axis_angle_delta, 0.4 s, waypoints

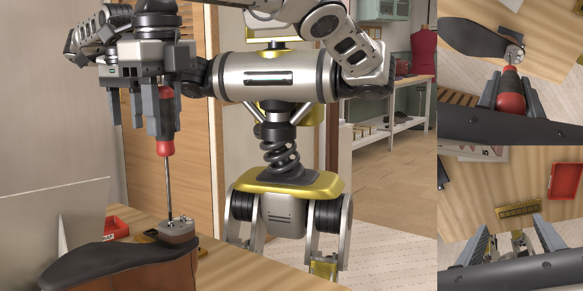R 330 -240 333, 0 0 -100, -32 -95 0, 66. L 543 -12 368, 0 0 -100, -98 22 0, 29. Base. Camera 1068 325 470, -88 -42 -21, -42 91 -4

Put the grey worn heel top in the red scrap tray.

right position: 1.6 1.8 -0.2
left position: -2.1 3.5 3.5; rotation: 0.01 -0.02 1.00 4.7; gripper: 0.0
base: 0.0 0.0 0.0
